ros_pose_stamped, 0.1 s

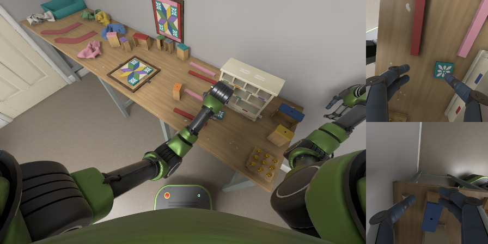R 492 -725 173, 0 -1 -100, -91 42 0, 44, tips 0 -31 145, 12 30 147, -12 30 146. L 540 -180 101, 0 0 -100, 91 -42 -1, 68, tips 0 43 145, 12 -42 147, -12 -42 146. Base. Head 0 60. Camera 104 -1 746, 50 0 -87, 0 -100 0
right_pose: {position: {x: 0.4923, y: -0.7252, z: 0.1727}, orientation: {x: 0.539, y: -0.843, z: 0.001, w: 0.003}}
right_gripper: {position: 0.0438}
right_thumb: {thumb_x: 0.0000, thumb_y: -0.0311, thumb_z: 0.1455}
right_index: {index_x: 0.0115, index_y: 0.0300, index_z: 0.1467}
right_middle: {middle_x: -0.0115, middle_y: 0.0295, middle_z: 0.1463}
left_pose: {position: {x: 0.5401, y: -0.1802, z: 0.1010}, orientation: {x: -0.842, y: -0.540, z: 0.000, w: 0.003}}
left_gripper: {position: 0.0682}
left_thumb: {thumb_x: 0.0000, thumb_y: 0.0431, thumb_z: 0.1451}
left_index: {index_x: 0.0115, index_y: -0.0421, index_z: 0.1465}
left_middle: {middle_x: -0.0115, middle_y: -0.0422, middle_z: 0.1463}
base: {forward: 0.0000, left: 0.0000, turn_left: 0.000}
head: {pan: 0.000, tilt: 1.046}

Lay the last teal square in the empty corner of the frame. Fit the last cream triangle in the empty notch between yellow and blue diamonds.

right_pose: {position: {x: 0.4917, y: -0.7254, z: 0.1728}, orientation: {x: 0.539, y: -0.842, z: 0.001, w: 0.003}}
right_gripper: {position: 0.0435}
right_thumb: {thumb_x: 0.0000, thumb_y: -0.0312, thumb_z: 0.1454}
right_middle: {middle_x: -0.0115, middle_y: 0.0296, middle_z: 0.1462}
left_pose: {position: {x: 0.5394, y: -0.1805, z: 0.1013}, orientation: {x: -0.842, y: -0.540, z: 0.000, w: 0.003}}
left_gripper: {position: 0.0685}
left_thumb: {thumb_x: 0.0000, thumb_y: 0.0434, thumb_z: 0.1451}
left_index: {index_x: 0.0115, index_y: -0.0425, index_z: 0.1465}
left_middle: {middle_x: -0.0115, middle_y: -0.0425, middle_z: 0.1463}
base: {forward: 0.0045, left: 0.0043, turn_left: -0.015}
head: {pan: 0.003, tilt: 1.046}
